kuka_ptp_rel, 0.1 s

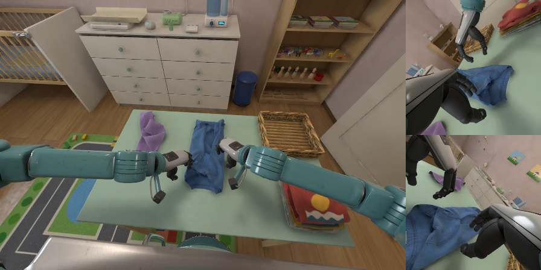R joints 46 36 -73 122 15 -65 50, 424 -48 875, 13 8 -99, 84 52 15, 43, tips 15 18 124, 21 76 125, 4 76 125. L joints 61 50 -93 132 20 -58 58, 364 102 864, 4 -3 -100, -79 62 -5, 44, tips 15 -18 124, 21 -76 125, 4 -77 126. Torso joints 330. Base. Camera 135 6 1379, 61 5 -79, 9 -100 0

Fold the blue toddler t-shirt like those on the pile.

R: PTP_REL {A1 -0.84, A2 0.35, A3 -0.92, A4 1.94, A5 -1.49, A6 -1.79, A7 1.74}
R: GRIP(43.6)
L: PTP_REL {A1 -1.07, A2 -0.89, A3 0.31, A4 0.26, A5 -1.80, A6 -1.95, A7 1.98}
L: GRIP(43.9)
